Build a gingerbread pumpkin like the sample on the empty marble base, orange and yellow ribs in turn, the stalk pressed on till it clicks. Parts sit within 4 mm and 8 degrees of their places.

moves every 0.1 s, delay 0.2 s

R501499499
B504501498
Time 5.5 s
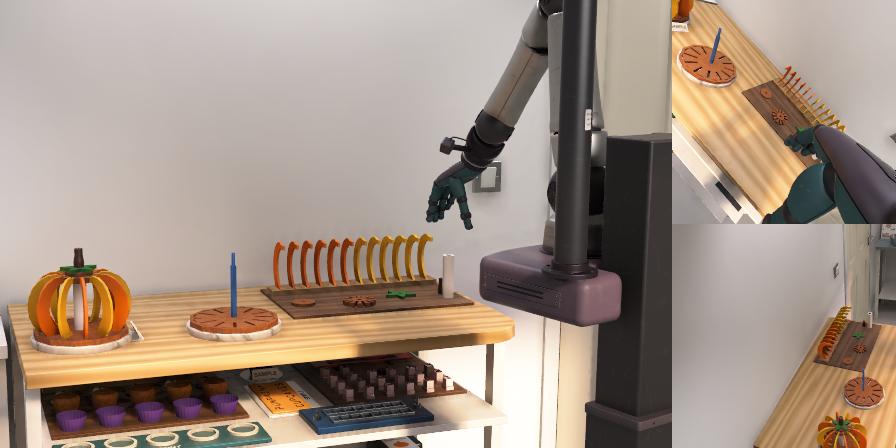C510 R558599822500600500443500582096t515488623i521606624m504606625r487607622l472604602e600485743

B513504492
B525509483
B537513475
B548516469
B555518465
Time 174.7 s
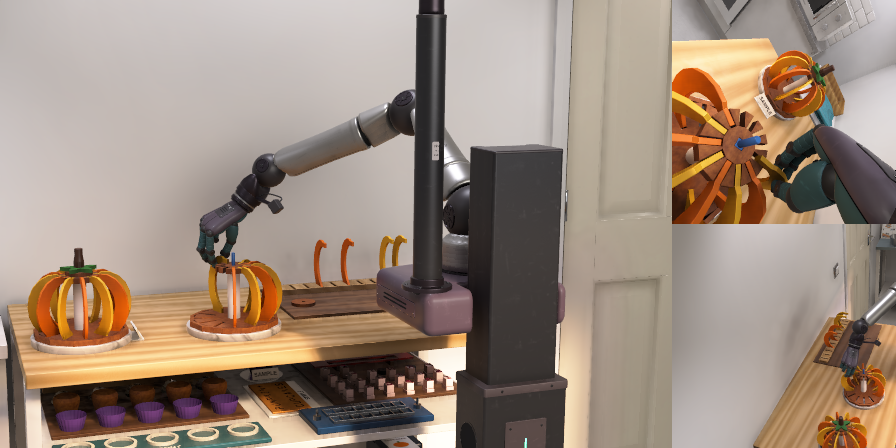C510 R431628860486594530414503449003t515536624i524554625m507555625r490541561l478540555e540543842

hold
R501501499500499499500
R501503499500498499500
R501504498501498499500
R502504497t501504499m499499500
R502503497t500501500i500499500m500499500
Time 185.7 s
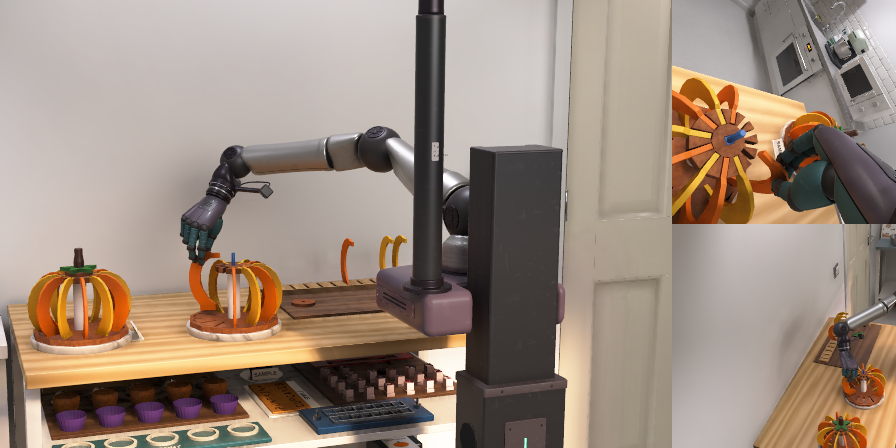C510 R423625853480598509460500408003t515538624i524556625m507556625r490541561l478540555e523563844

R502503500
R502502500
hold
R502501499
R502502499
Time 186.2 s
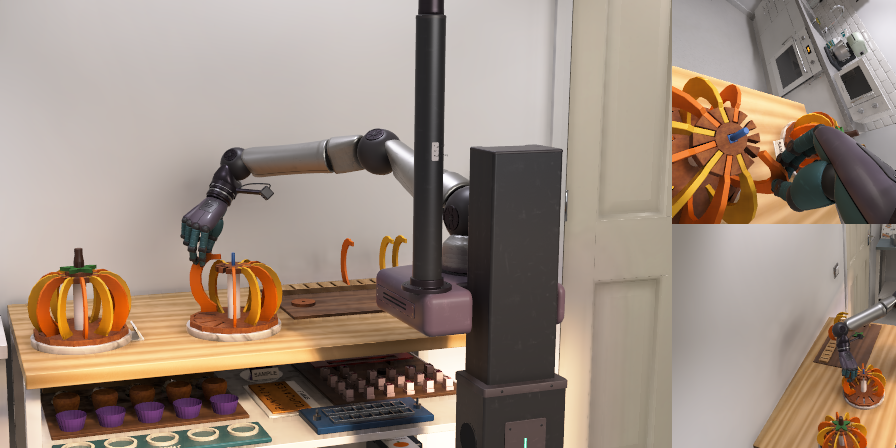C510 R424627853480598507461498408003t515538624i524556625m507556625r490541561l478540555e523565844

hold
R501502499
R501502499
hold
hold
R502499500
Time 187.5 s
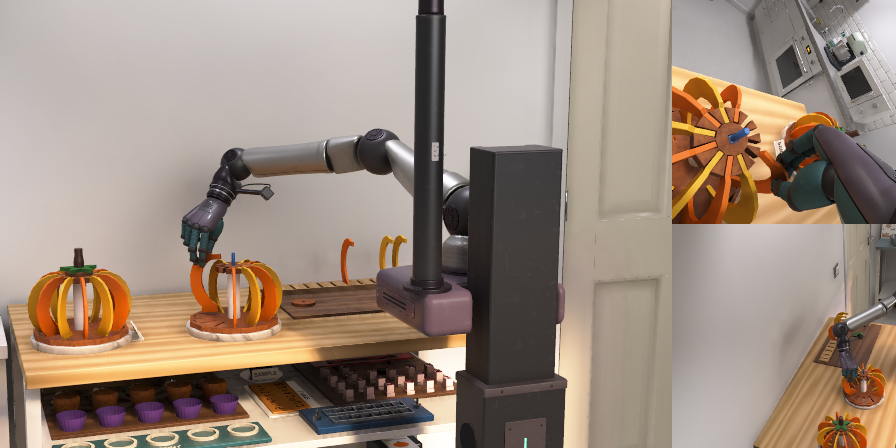C510 R424626853480598507461498408003t516538625i524556625m507556626r490541561l478540555e523565844

R501499500500500502500
R501500500500500503500
hold
R502501499
hold
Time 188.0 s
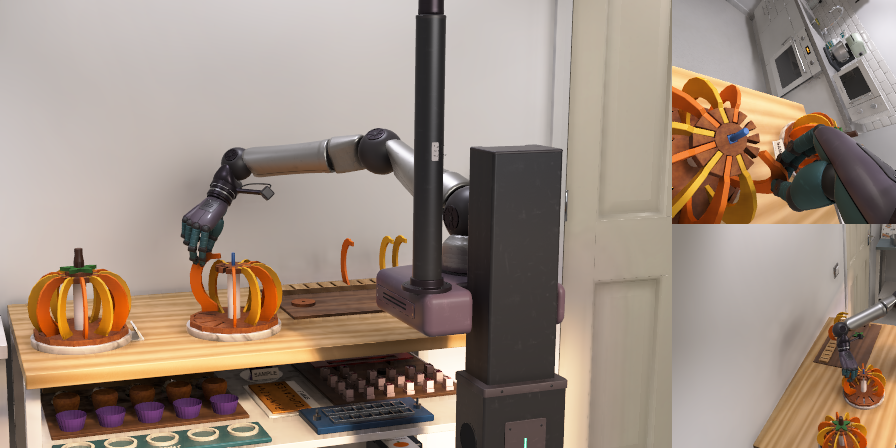C510 R424626853478597507461497408003t516538625i524556625m507556626r490541561l478540555e524565844

R501501499
R501502499
R502502499
R502502499
R502502499
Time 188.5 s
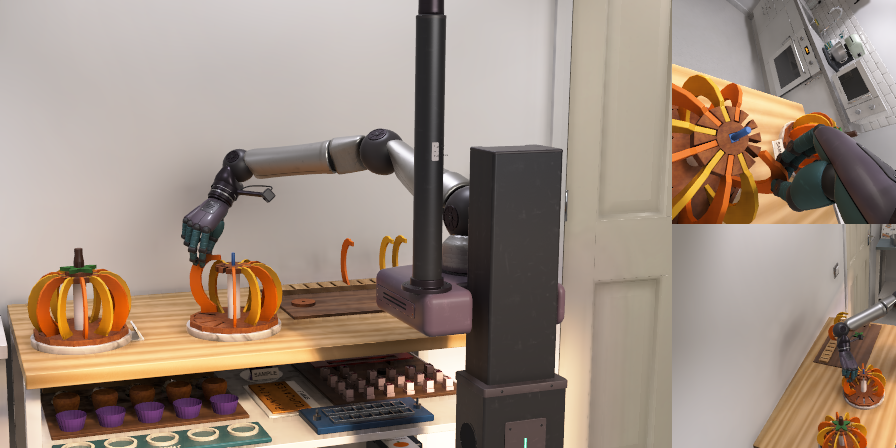C510 R423627853477597506461497408003t516538625i524556625m507556626r490541561l478540555e524565845

hold
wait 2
R502499500
R502496500
R502495500
R501494499
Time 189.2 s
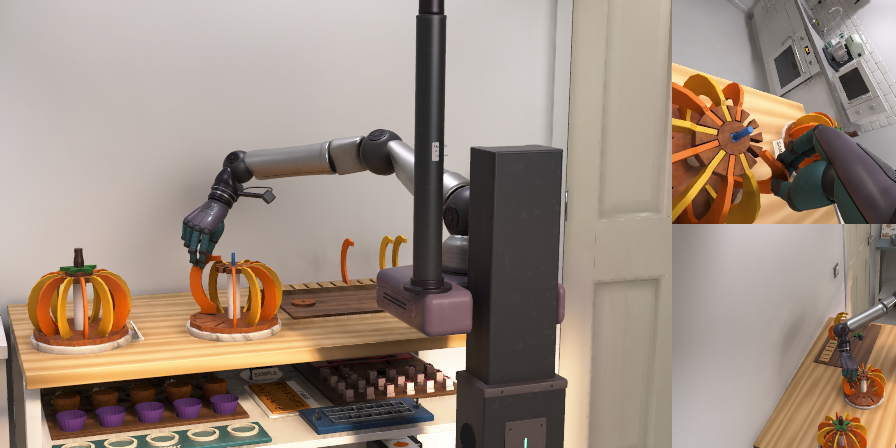C510 R424627853477597506461497408003t516538624i524555625m507556626r490541561l478540555e525565845

R501495499
Rt500504499
hold
hold
hold
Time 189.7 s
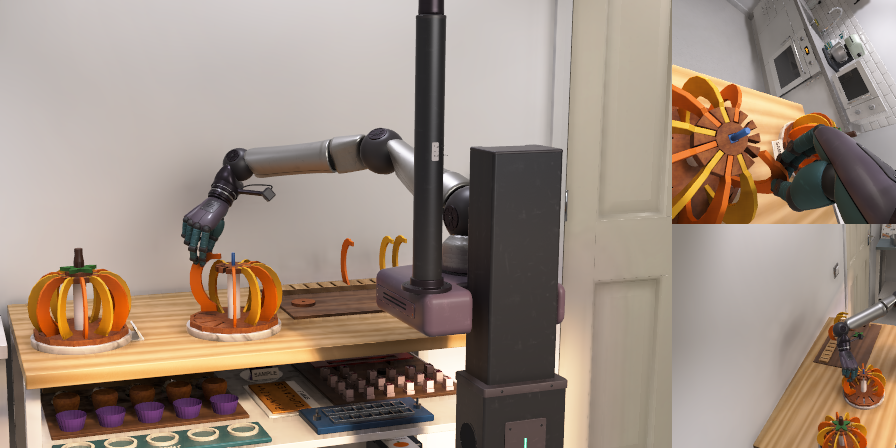C510 R424626853477597506461497408003t516538625i524555625m507556626r490541561l478540555e524564844

R501500499499501500500
R501501499
hold
R502501499
R502501499
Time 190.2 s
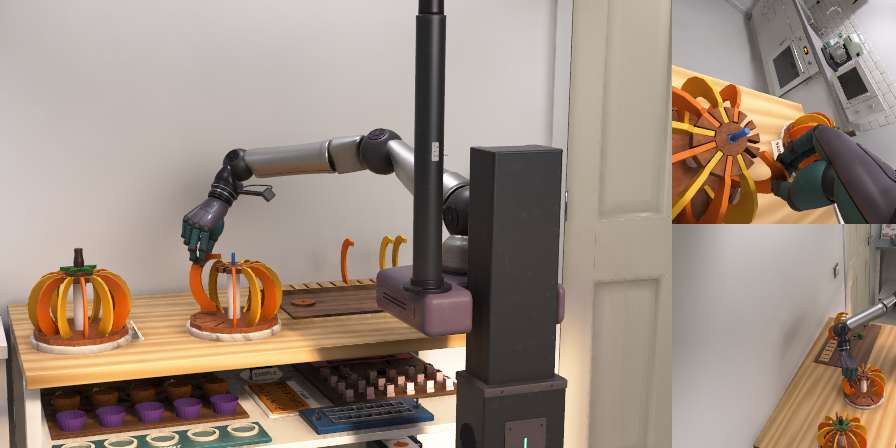C510 R423627853477597506460496408003t515538625i524555625m507556626r490541561l478540555e524565845

R502502499
hold
R502502500
R502502500
hold
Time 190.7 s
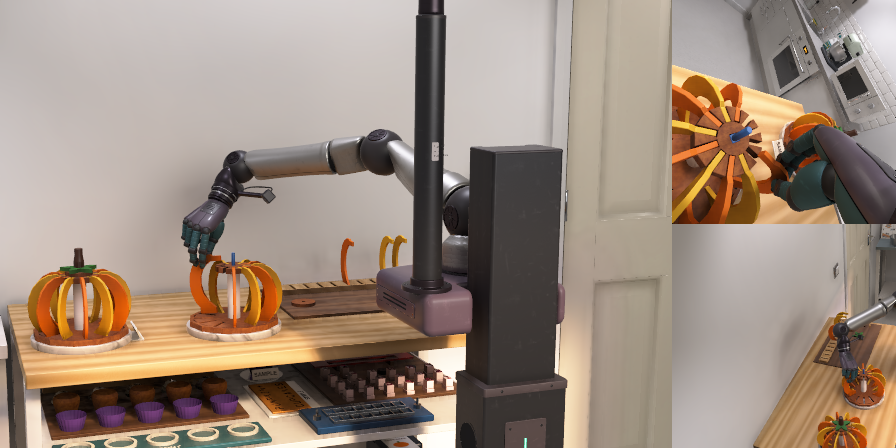C510 R424627853477597506460496408003t515538625i524555625m507556626r490541561l478540555e525565845

R501500499
hold
hold
hold
R502499500500501501500
R502499501500502502500
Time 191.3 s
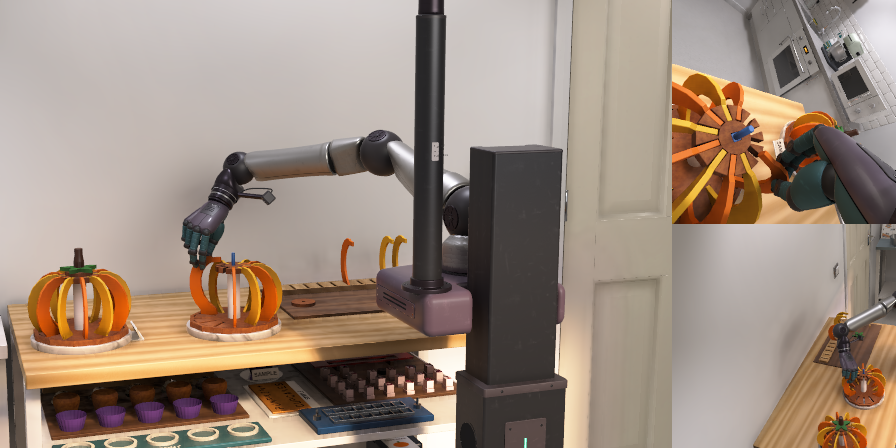C510 R424628853477597506460496408003t515538625i524555625m507556626r490541561l478540555e524566845

R503499500501502503500
R505499499502501504500
R506500498502500505500
R506500498502500505500
R506500498502500504500
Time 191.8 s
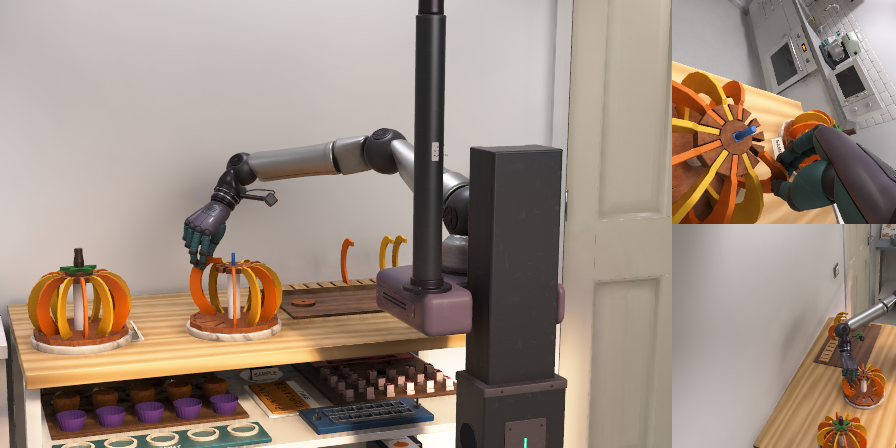C510 R424628853474596508459496409003t515538625i524555625m507556626r490541561l478540555e528564846

R506500497502500504500
hold
hold
R502501499
hold
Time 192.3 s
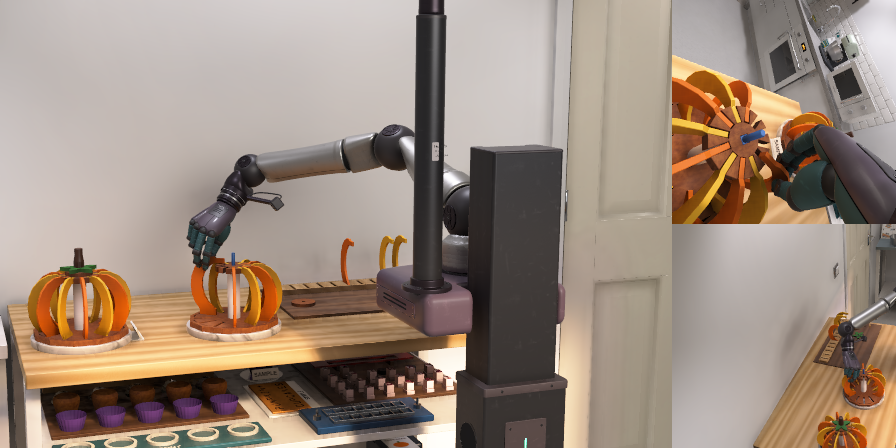C510 R426628852469595510459496409003t515538625i524555625m507556626r490541561l478540555e532563848

hold
R499500500499501498500
R497499501498503496500
R495499502498503494500
R494499503498502494500
hold
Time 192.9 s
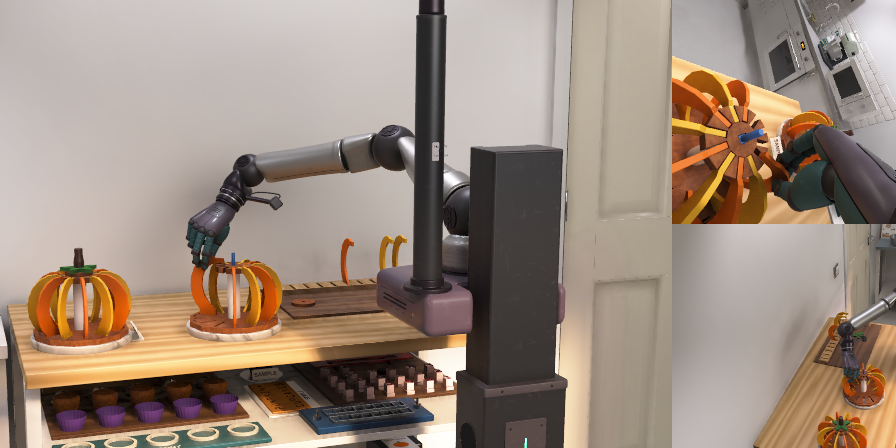C510 R425628853471595509457496410003t515538625i524555625m507556626r490541561l478540555e531563847

R498499501499500498500
hold
hold
hold
hold
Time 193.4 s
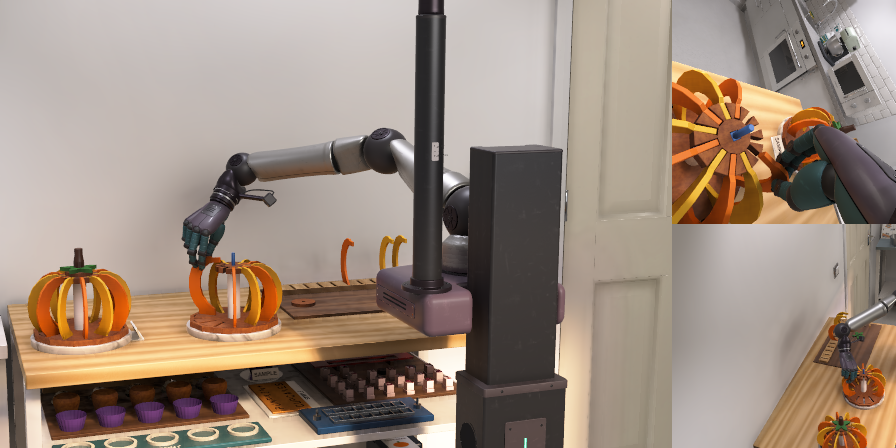C510 R423628853476597508456496410003t515538625i524555625m507556626r490541561l478540555e526565845

R503498499
R503498499501499501500
R505498498502499503500
R505499497502499504500i500499500m499497499
R506500497502500505500
R506500498502500504500
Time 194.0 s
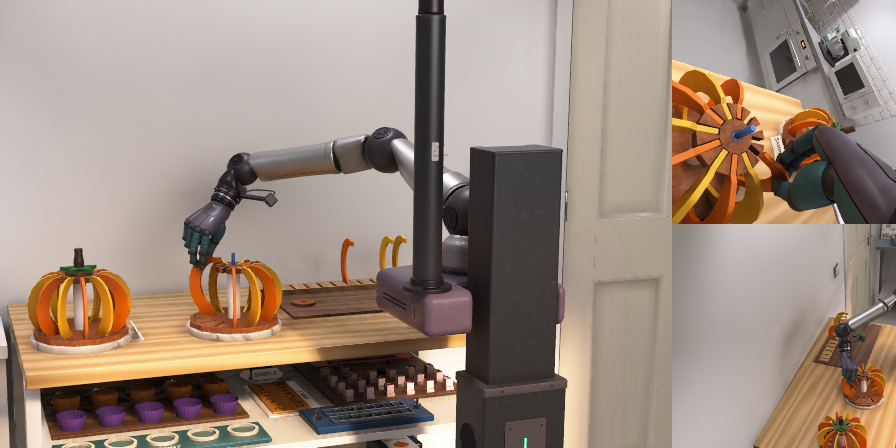C510 R424628853474596509457497410003t515538625i524556625m507556626r490541561l478540555e528564846

R506500498502500504500
R506500497502500504500
hold
hold
hold
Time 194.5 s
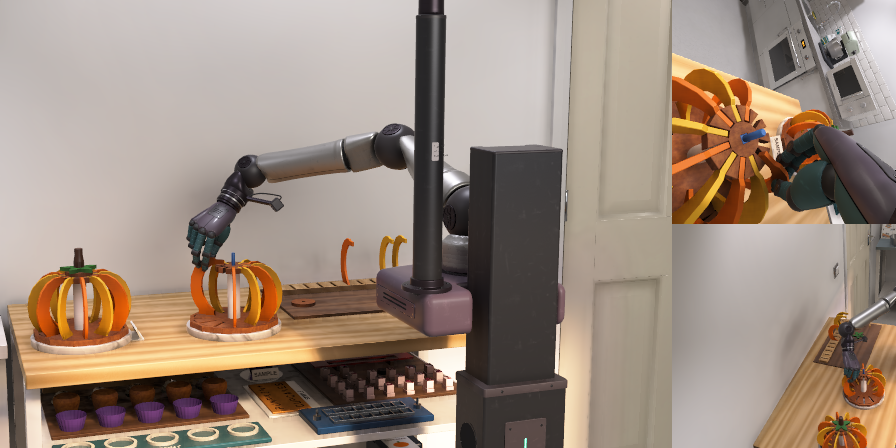C510 R425629852469594511457497410003t515538625i524556626m506556626r490541561l478540555e532562848

hold
R502501499501499499500
R502503498
R502505498502498499500
R503505498501499500500t500503499m500499499
Rt500501500i500499500m500499500
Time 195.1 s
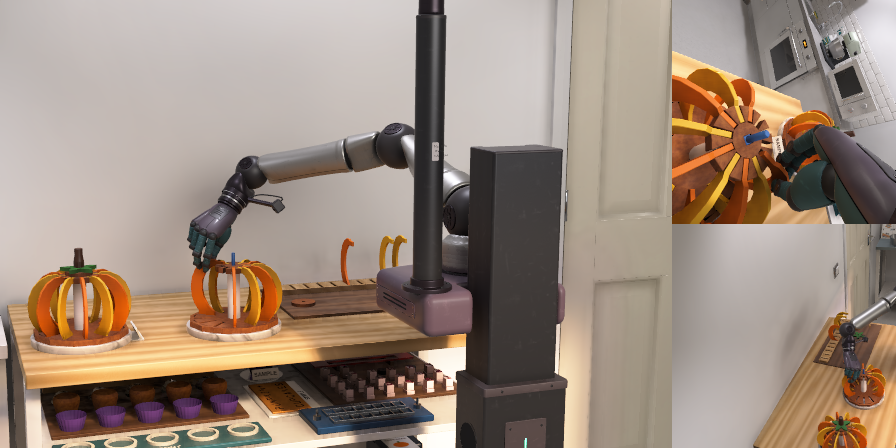C510 R426629852469594512458498409003t515538625i524556626m506556626r490541561l478540555e533562848

Rt500499500i500501500m500501500
Rt500497500i500503500m500503500
R501499499t500497500i500504500m500504500
Rm500503500
Ri500501500r500500502l500500502
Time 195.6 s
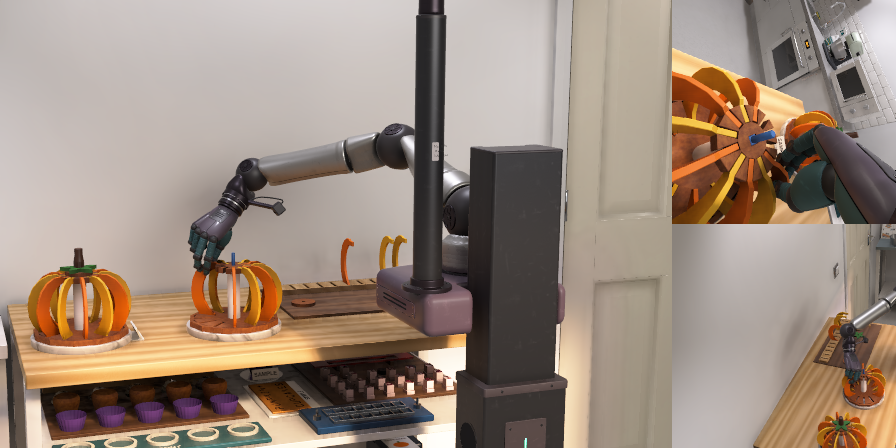C510 R426631852469594512459498409007t515536625i524558626m506557626r490541561l478540555e533562848

Rl501499503
hold
Rr500500502l500499502
hold
Rl500500501
Rr500499501
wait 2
R502488499
R502476499500502500500t500498500i500502500m500502500
R502463500500509499500
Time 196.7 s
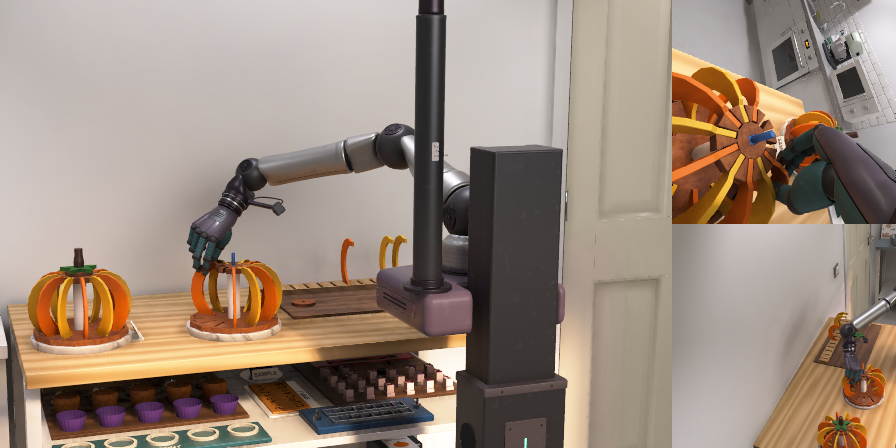C510 R426631852469594512459498409011t515534625i524559626m506560626r490540566l479539559e533562848

R505457502499518498500e514468493
R513464510498528497500
R522475518497535497500
R530487527497539496500
R534494531496541497500
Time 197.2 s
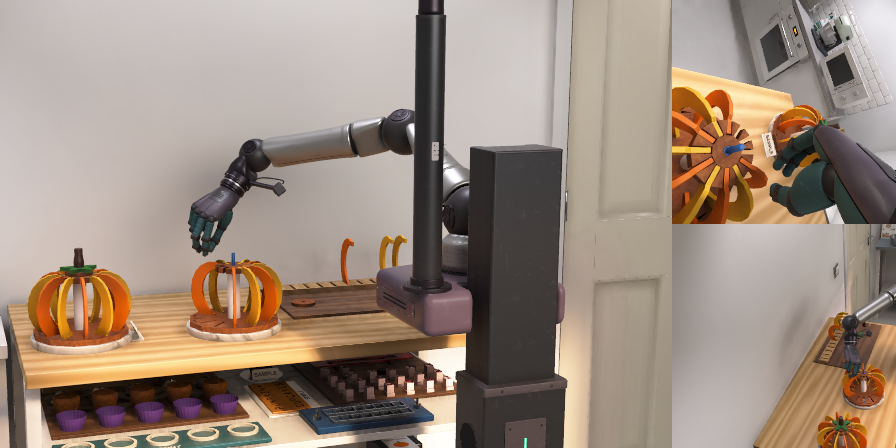C510 R427618853473595516445498417015t515532625i524561626m506562626r490540566l479539559e538553846

R537498533496541497500
R538500534495541498500
R539500536495541498500
R539501537495541499500
R540501537495541499500
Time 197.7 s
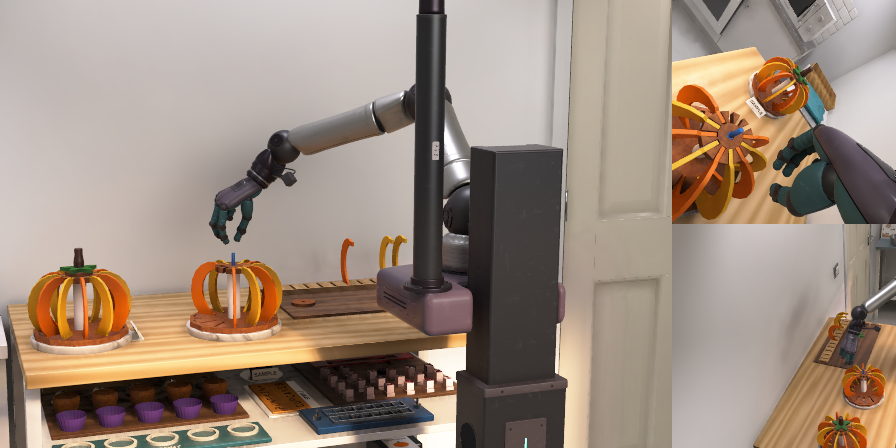C510 R442616867490597522406499465015t515532625i524561626m506562626r490540566l479539559e550534838

R540501536494540499500
R539500536492540497500
R538500536490540496500
R537500537489540494500
R537500537489540493500
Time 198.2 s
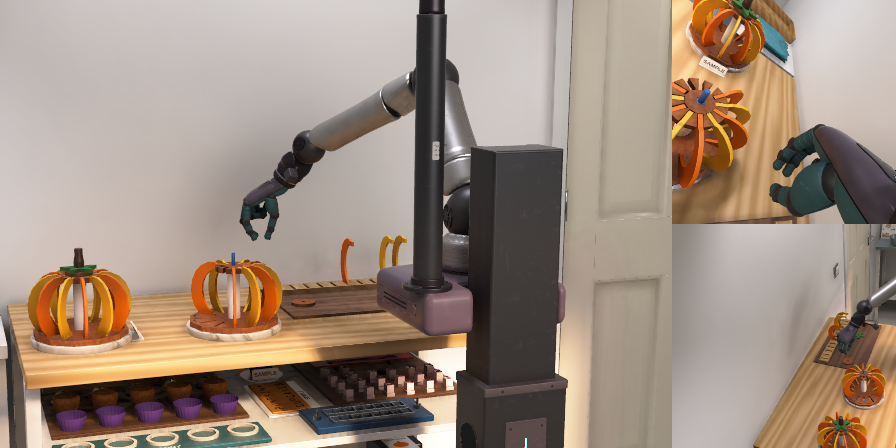C510 R458617882504599514402501521015t515532625i524561626m506562626r490540566l479539559e549523828

R538501537490540494500
R539501537493540495500
R540501537496540497500
R541501537500541500500
R541501536503541503500
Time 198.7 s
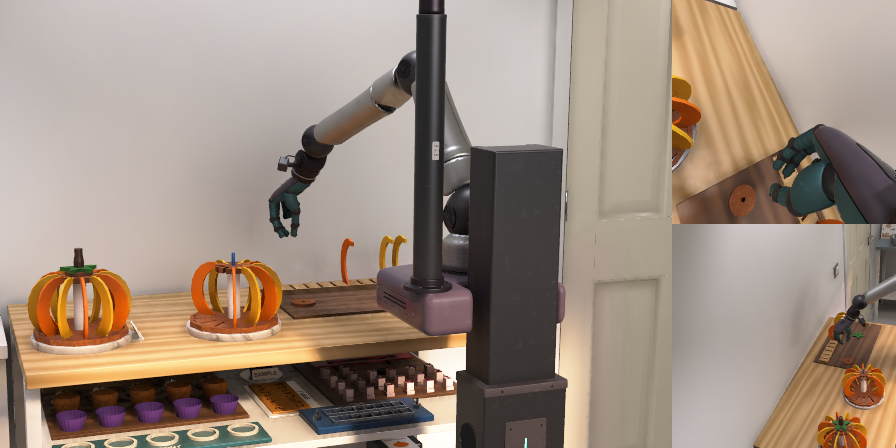C510 R474618896514599494429514569015t515532625i524561626m506562626r490540566l479539559e540522823

R542501535506540505500
R541501533509539507500
R541501533511539508500
R541501533509539508500
R541501534507540507500
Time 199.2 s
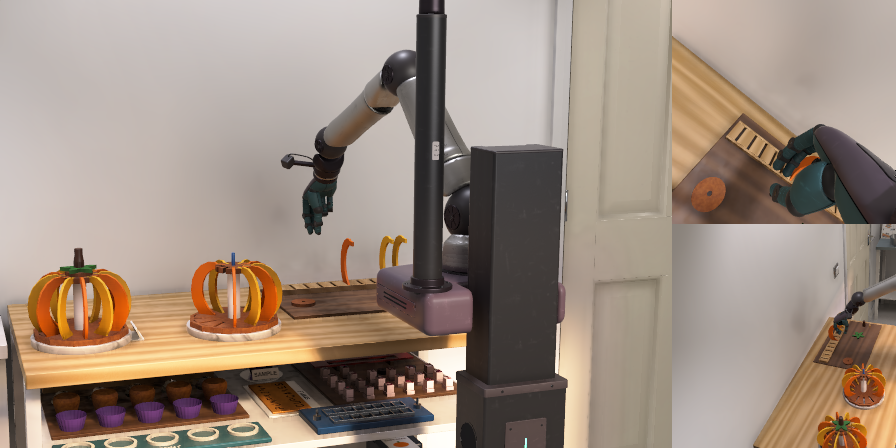C510 R490619911504600494477507597015t515532625i524561626m506562626r490540566l479539559e532522819

R541501535504540506500
R541502535503541506500
R541502535503541505500
R541502535503541505500
R541501535503541504500
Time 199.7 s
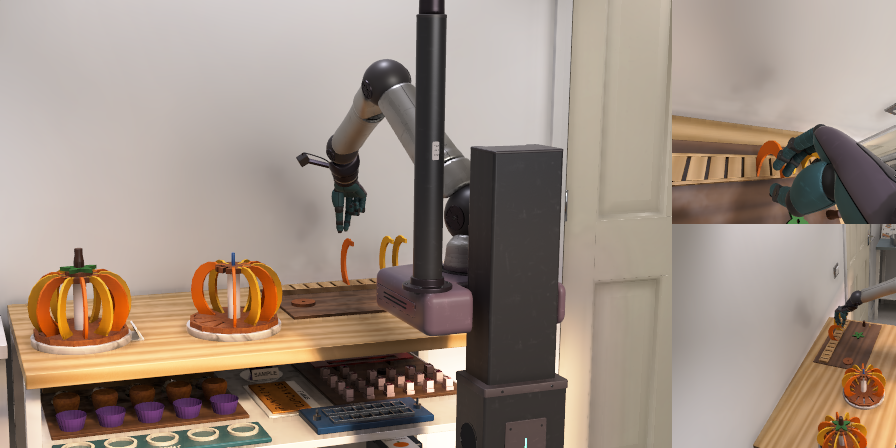C510 R504619924494600502527500596015t515532625i524561626m506562626r490540566l479539559e524528819

R541502534504540504500
R540502533504539504500
R536502530504536503500
R531502526504531503500
R525503520503525502500
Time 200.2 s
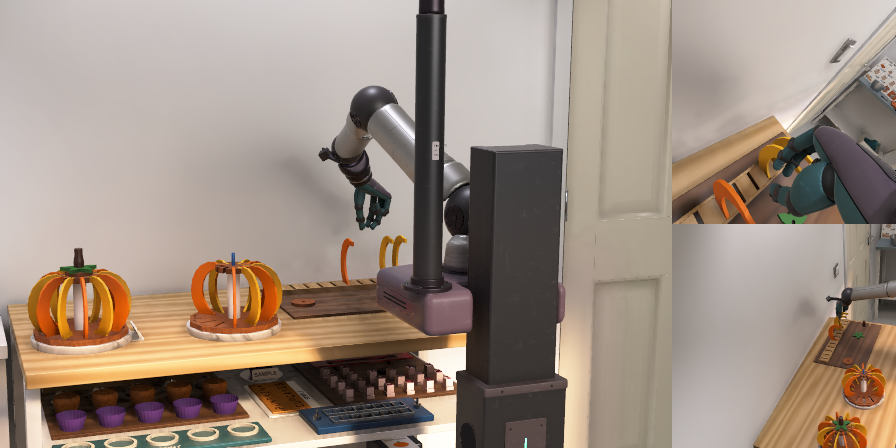C510 R521620941491599511578500563015t515532625i524561626m506562626r490540566l479539559e519546832

R520506515503519501500
R515509511502515501500
R510508507
hold
hold
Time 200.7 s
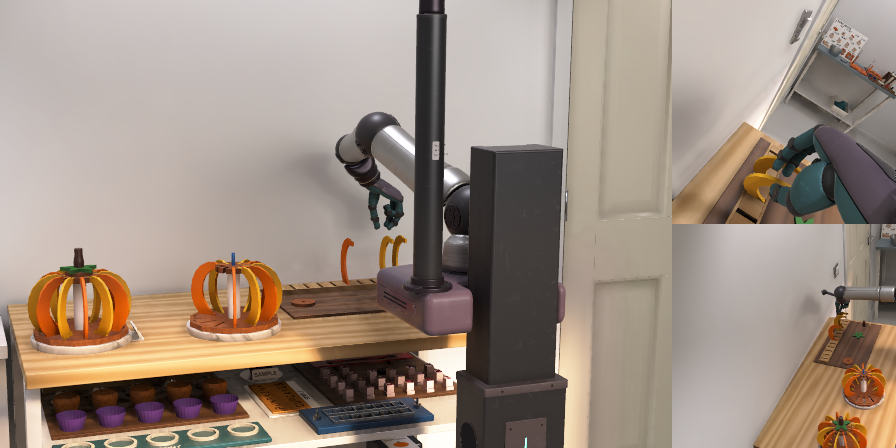C510 R530623949494598518594500535015t515532625i524561626m506562626r490540566l479539559e522558841

R502499499500501500500
hold
hold
hold
R501508499
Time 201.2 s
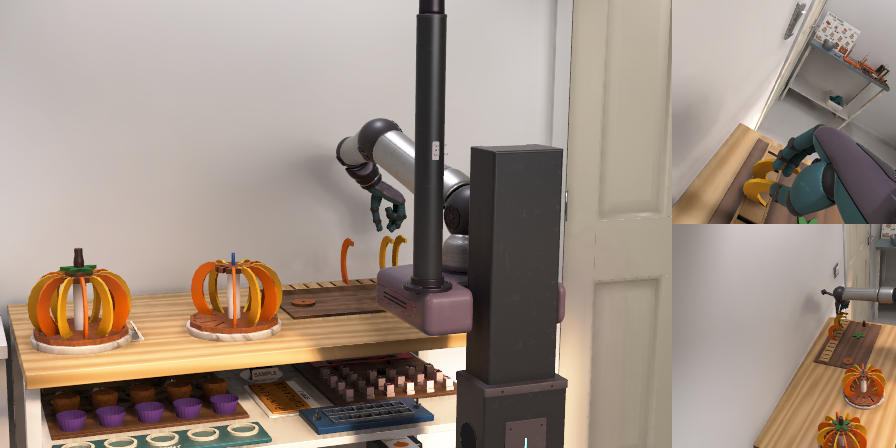C510 R531623949494598518595500532015t515532625i524561626m506562626r490540566l479539559e523559842

R501517498
R501524498
R500524498
R501517499
hold
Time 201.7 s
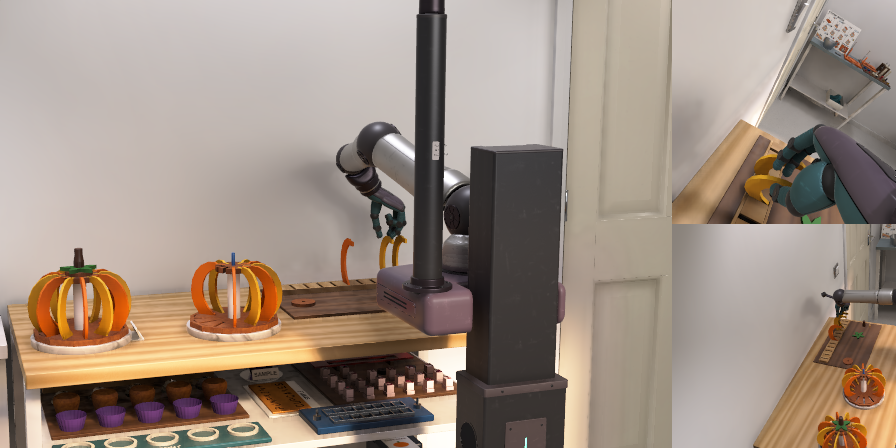C510 R531629949494598518595500532015t515532625i524561626m506562626r490540566l479539559e522561842

hold
R502501499t500507500i500494500m500495500
hold
Rt500507500i500493500m500495500
Rt500506500i500493500m500495500
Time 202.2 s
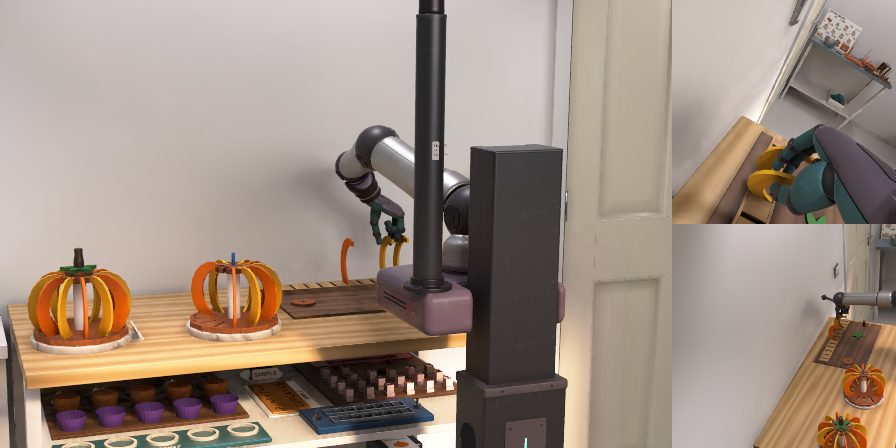C510 R531632949494598518595500532006t515536625i524557626m506557626r490540566l479539559e522563842

Rt500504498i499497499m500498499
Rt501505497i499498498r500500498l500500498
hold
Rt501506498r500500497l500500498
Rr500501498l500501498
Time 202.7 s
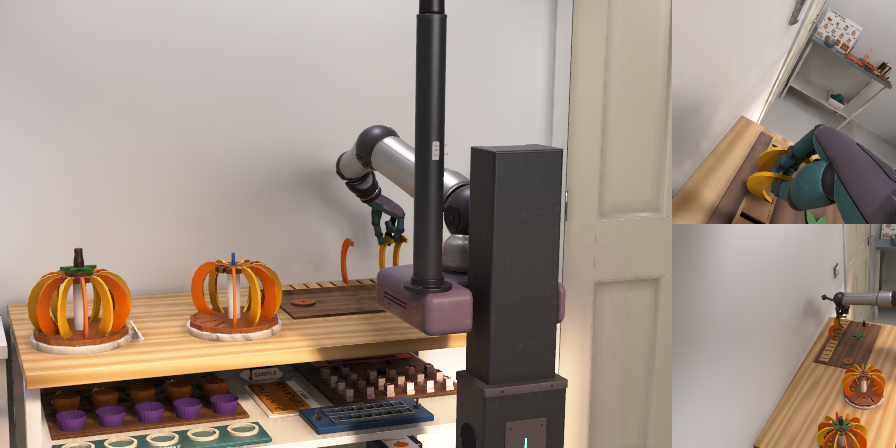C510 R531632949494598518595500532003t515537625i524554627m506555625r490540565l479539558e522562842

hold
hold
R502489498500499500500
R502479497500498500500
R503468495500496500500
R504462491500492500500
